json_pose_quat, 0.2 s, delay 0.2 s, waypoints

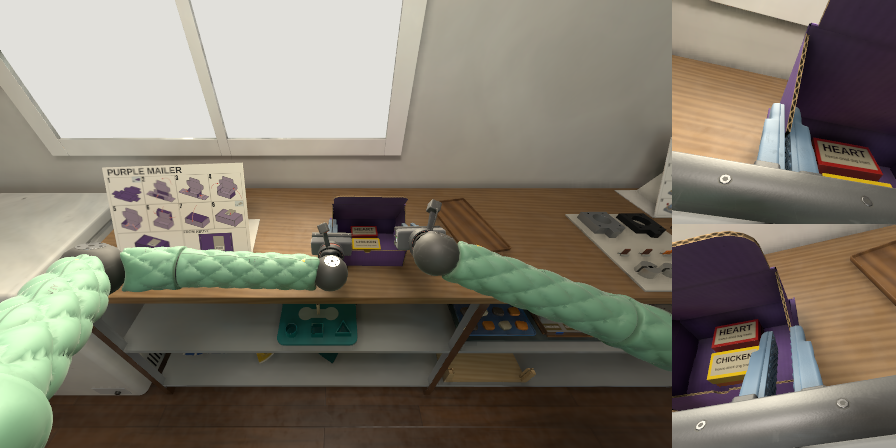R 701 -204 992, 89 0 -45, 1 -100 2, 14. L 775 8 942, 100 -2 -9, -2 -100 0, 2. Base. Head 0 40. Camera 146 -2 1479, 76 0 -65, 0 -100 0
{"right": {"position": [0.701, -0.204, 0.992], "rotation": [0.008, 0.851, 0.010, 0.525], "gripper": 0.014}, "left": {"position": [0.775, 0.008, 0.942], "rotation": [0.006, 0.737, -0.008, 0.676], "gripper": 0.002}, "base": [0.000, 0.000, 0.000], "head": [-0.001, 0.699]}

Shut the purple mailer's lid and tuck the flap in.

{"right": {"position": [0.673, -0.197, 1.009], "rotation": [0.041, 0.886, 0.133, 0.443], "gripper": 0.054}, "left": {"rotation": [0.004, 0.740, -0.007, 0.673], "gripper": 0.000}, "head": [0.002, 0.699]}
